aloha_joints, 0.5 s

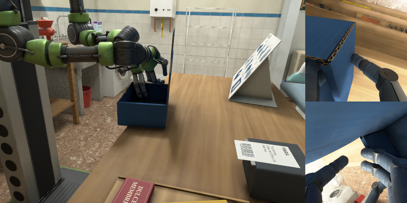R joints -18 1 91 77 -47 100, 535 81 965, 29 61 -74, -32 -67 -67, 19, tips 0 -21 145, 12 16 145, -12 14 145. L joints -30 -2 99 -32 -103 -52, 462 69 890, 30 -17 -94, -11 97 -21, 4, tips 0 -2 144, 12 -23 145, -12 -23 145. Torso joints 740. Base. Camera 715 -779 1206, -23 90 -37, 97 25 3
[-0.517, -0.031, 1.735, -0.552, -1.789, -0.912, 0.03, 0.000, -0.002, 0.144, 0.012, -0.023, 0.145, -0.012, -0.023, 0.145, -0.315, 0.015, 1.591, 1.351, -0.825, 1.749, 0.15, 0.000, -0.021, 0.145, 0.012, 0.016, 0.145, -0.012, 0.014, 0.145, 0.740, 0.000, 0.000, 0.000]

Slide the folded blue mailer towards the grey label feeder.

[-0.516, -0.029, 1.734, -0.551, -1.791, -0.917, 0.00, 0.000, -0.020, 0.132, 0.012, -0.009, 0.141, -0.012, -0.005, 0.139, -0.316, 0.020, 1.558, 1.379, -0.817, 1.709, 0.23, 0.000, -0.021, 0.145, 0.012, 0.023, 0.148, -0.012, 0.026, 0.148, 0.740, 0.000, 0.000, 0.000]
